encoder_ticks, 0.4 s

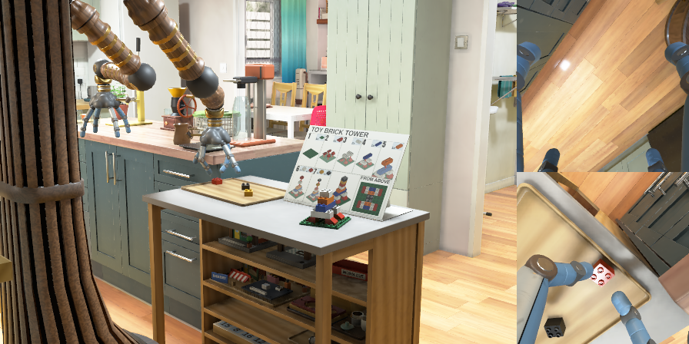R joints -6 44 -61 55 38 -82 52, 671 138 62, 0 0 -100, 100 1 0, 41, tips 0 -31 178, 145 0 158, 0 30 179, -146 0 158. L joints -4 47 86 97 -48 -98 1, 454 676 187, 0 0 -100, 0 -100 0, 195, tips 0 110 179, 110 0 179, 0 -110 179, -110 0 179. Torso joints 567. Base. Camera -771 -1884 529, 62 76 -19, 77 -64 0
1977,2550,1351,2673,2477,1115,2643,41,0,-31,178,145,0,158,0,30,179,-146,0,158,2007,2588,3030,3156,1505,936,2056,195,0,110,179,110,0,179,0,-110,179,-110,0,179,567,0,0,2048

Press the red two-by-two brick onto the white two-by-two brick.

1983,2546,1350,2680,2474,1113,2642,42,0,-31,178,145,0,158,0,31,179,-145,0,158,2006,2588,3030,3157,1505,936,2056,195,0,110,179,110,0,179,0,-110,179,-110,0,179,567,0,0,2048
